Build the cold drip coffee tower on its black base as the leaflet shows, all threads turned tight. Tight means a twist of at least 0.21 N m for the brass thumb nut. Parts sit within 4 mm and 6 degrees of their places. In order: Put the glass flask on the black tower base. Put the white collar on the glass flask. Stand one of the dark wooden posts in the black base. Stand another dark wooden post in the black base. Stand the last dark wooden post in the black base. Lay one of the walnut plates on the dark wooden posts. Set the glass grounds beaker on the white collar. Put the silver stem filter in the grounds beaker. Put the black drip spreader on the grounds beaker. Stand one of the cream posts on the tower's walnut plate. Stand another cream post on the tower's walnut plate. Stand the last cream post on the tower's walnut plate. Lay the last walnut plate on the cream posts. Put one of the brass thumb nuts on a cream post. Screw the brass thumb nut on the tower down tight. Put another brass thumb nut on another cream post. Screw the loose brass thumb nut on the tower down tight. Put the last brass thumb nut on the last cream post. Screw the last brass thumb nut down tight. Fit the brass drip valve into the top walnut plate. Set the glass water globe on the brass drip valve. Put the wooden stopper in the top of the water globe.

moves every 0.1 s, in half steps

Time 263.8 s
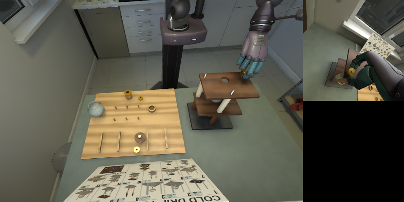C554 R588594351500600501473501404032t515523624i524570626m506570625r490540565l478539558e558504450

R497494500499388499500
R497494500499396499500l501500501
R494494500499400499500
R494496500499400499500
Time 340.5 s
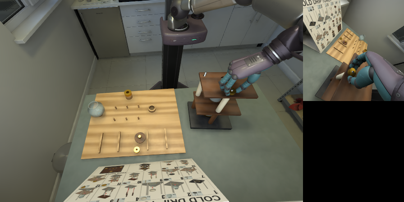C554 R568594328501600500400501495025t514526624i524565625m506567625r490543555l478542551e596550420

R499494504500378500500t500496500i500507500m500506500r500498504l501498503
R500496506499366501500t501497500i500505500m500503500l500499503
R500496506500362503500t501499500r500498507l500498505e471384587
R499496504499360504500m501499500r500500504l500499503
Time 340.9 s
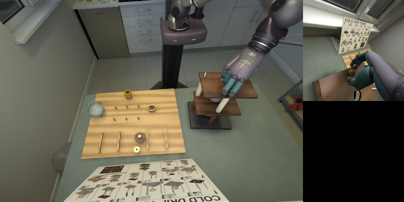C554 R568594329501600501428501431032t515523624i524571625m506571625r490541562l478540556e599535436

R500498503499360501500r500500502l500500503
R499498501499362501500r500500502l501500502
R500496503497366500500
R500492503497370500500r500500502e326428477
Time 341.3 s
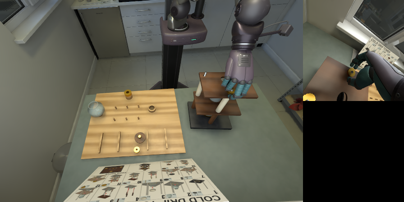C554 R567595329500600502485502401032t515523624i524571625m507570625r490541564l479540558e578516439

R500490503496370499500r500500502l500500501e340460466
R499490501496368499500e360488449
R499494501497364497500r500499501e379514434
R499494501496360496500
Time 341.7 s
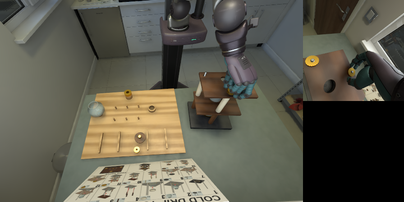C554 R567594329498600501560502420032t515523624i524571625m507570625r490540566l478540559e555511433

R497496503499358496500
R496496501499364496500
R496498501499374496500
R496502501501392496500e471590411
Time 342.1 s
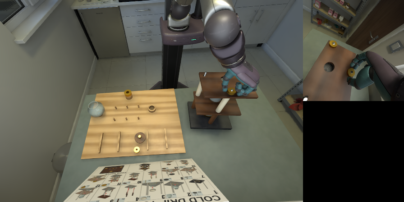C554 R568594329499600499598501480032t515523624i524571625m507570625r490540566l478540559e544521419

R496504504501414496500
R496504504501442499500
hold
hold
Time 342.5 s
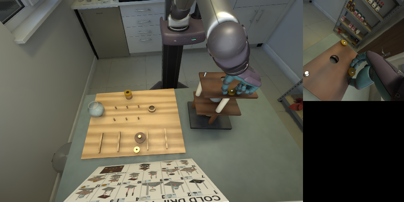C554 R567595329500600500599500511032t515523624i524571625m507570625r490540566l478540559e542530410

hold
hold
Rt500501500i499499500m500499500
R499498501500506500500t500505500i499496500m500495500
R499498501500514500500i500496500
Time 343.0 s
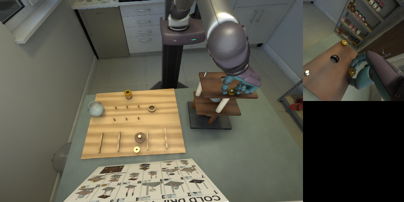C554 R567595329500600500599500511029t515525624i524569625m507568625r490540566l478540559e542531409

R500498503500534500500t500504500i500496500m500495500
R499498504500556500500t500504500i500496500m500495500
R499498504500588500500t500501500i500496500m500495500
R499498504500614500500t501499500i500495500m499500500
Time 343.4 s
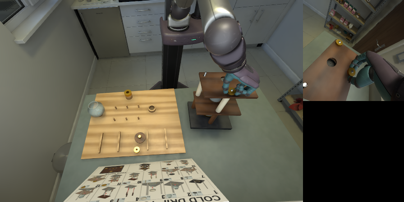C554 R567595329500600500600500492022t514527624i524565625m507564626r490540566l478540559e543524415

R499496504499634499500t502506498i500498499m499497498e553418599
R497496503499642499500t503515496i499497498m499494497r500500497l501500498
R499494501497642500500t503520494i499495498m500491496
R500494500499636501500t502518495r500500497l501500497
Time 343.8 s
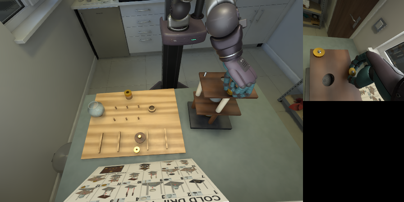C554 R567595329500600501564501423020t515528624i524563625m506564625r490540564l479540558e552513430

R500494500499632501500r500500497
R500494500497628500500r500500497l500500498e651520551
R500494500497628500500r500500497l500500498
R501494501497632503500
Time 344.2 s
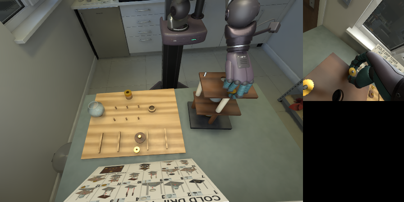C554 R567595329501600502507502400019t515529624i524563625m506564625r490540561l479540555e572513439

R501494501497638503500r500501497l500501498
R501496501499642504500
R501498501499646504500
R499498501499646504500r500501499l500501498
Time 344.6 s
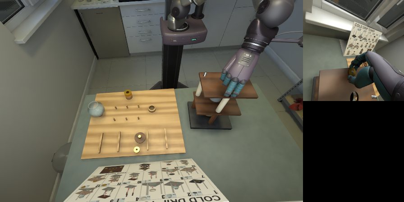C554 R567595329502600501430502428019t514529624i524563625m506564625r490541558l479541553e597531437

R499498501499644504500
R499498501500632503500
R499498501503616503500r499501499
R499498501501592501500
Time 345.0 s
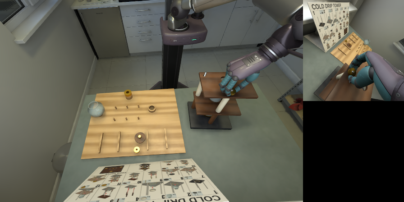C554 R567595329501600499400501494019t513529624i524563625m506564625r490542557l478542551e597548422

R499498501501566501500
R500498503501538501500
hold
Rt505516496m499489496r500501499
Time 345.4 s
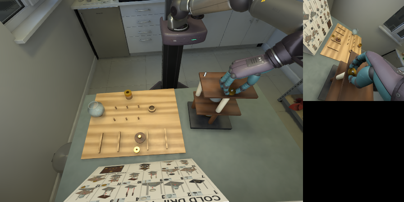C554 R568595329500600499403500522019t512529624i524563625m506565625r490542556l478542551e591554414

R499498501501502499500
hold
hold
R497498503500488500500t503513496m500491496e514500509
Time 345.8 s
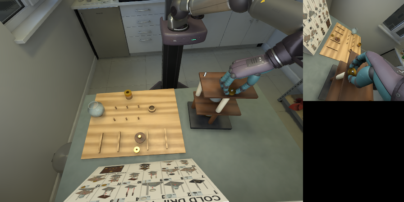C554 R568595329500600500403500523019t514530624i524563625m506565626r490543556l478542551e590554413

R499496504500472500500t501506499i499498500m500496499
R499494504500446500500t500499500i500501500m500501500
R499492504500422500500t500497500i500503500m500503500
R499492504500398500500t500496500i500504500m500505500e556438597
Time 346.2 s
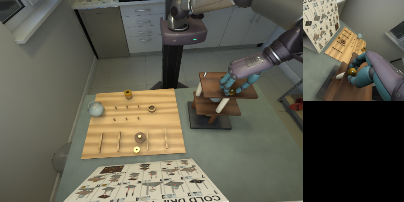C554 R568595328501600500400501501023t514527624i524565625m506566626r490543556l478542551e596550420

R499494504500380503500i500504500m500504500
R499496504500368503500t500498500m500503500r500500501l500500501
R499496504500362503500i500502500r500499504l500499504
R499496504499360501500t501499500r500497505l500499503
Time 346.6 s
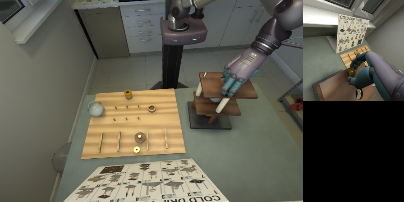C554 R568594328501600501421501439030t514524624i524569625m506570626r490542557l478541552e599536435

R499498504499360501500i500501500m501500500r500498506l501498505
R500498503497364500500r500500504l500500503
R500496503497368500500r500500504l500500503e330400496
R500492503497370500500r500500502
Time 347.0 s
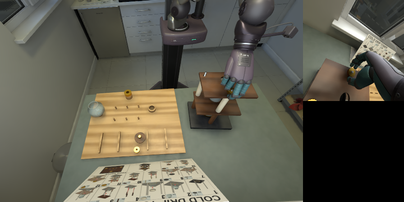C554 R567595329500600502483502401031t515524624i524570625m507570626r490541564l478540557e578516439

R499490501494372500500r500500502
R499490501496370499500l501500501
R499492501496366499500r500500501e379512437
R499492501497362497500e402536420
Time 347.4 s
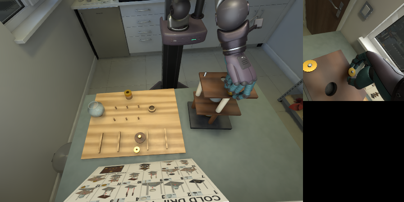C554 R567594329498600501550502414031t515524624i524570625m507570626r490540566l479540558e555511433

R496496501499360496500l500499501e420558407
R496498501499364496500
R496500501500374494500
R497502503501392496500
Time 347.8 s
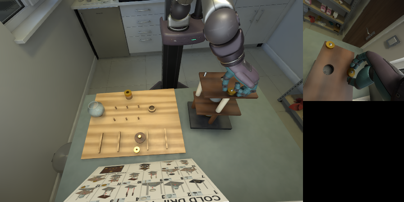C554 R568594329499600500595501470031t515524624i524570625m507570626r490540566l478539559e544520419

R496502504500416497500
R496502504500444497500
R496502504501468499500
hold
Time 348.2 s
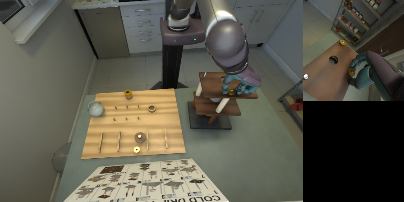C554 R567595329500600500600500508031t515524624i524570625m507570626r490540566l478539559e541530410

hold
R499500501500500500500
hold
hold
R499498501500506500500t500505500i500496500m500494500
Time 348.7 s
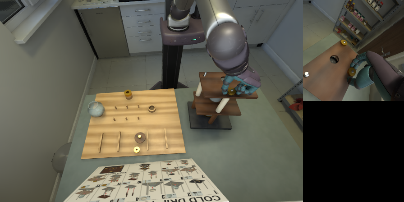C554 R567595329500600500600500509031t515524624i524570625m507570626r490540566l478539559e541531410

R499498501500514500500
R497498503500534500500t500505500i500496500m500494500
R499498504500556500500t500499500i500496500m500494500
R499496504500588500500i500496500m500497500e523428569
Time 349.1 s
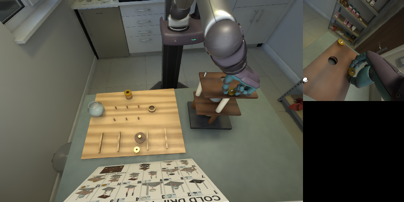C554 R567595329500600500600500499023t514527625i524566625m507565626r490540566l478539559e541527413

R499496504500614500500t501505499i500499500m500497499
R497496503499634501500t502513497i499498499m499496497r500500498l501500498
R497496503497640500500t503520495i499496498m499493496r500500497
R499494501497638500500i499494498m499491496r500500497l501501497
